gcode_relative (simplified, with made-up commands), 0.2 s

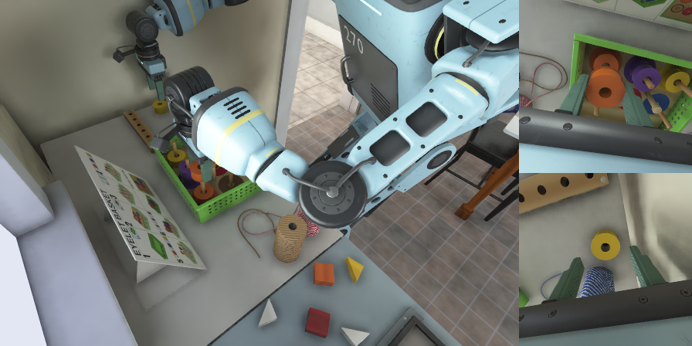R 612 -338 762, 1 1 -100, 35 -94 0, 65. L 518 96 819, 0 1 -100, 36 -93 0, 47. Base. Camera 534 567 1327, -22 -63 -75, -96 26 6

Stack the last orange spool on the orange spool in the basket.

T1 G91 G1 X-0.5 Y-0.4 Z-6.7
T2 G91 G1 X0.0 Y0.0 Z0.0 A0.0 B0.0 C0.0 S42.0
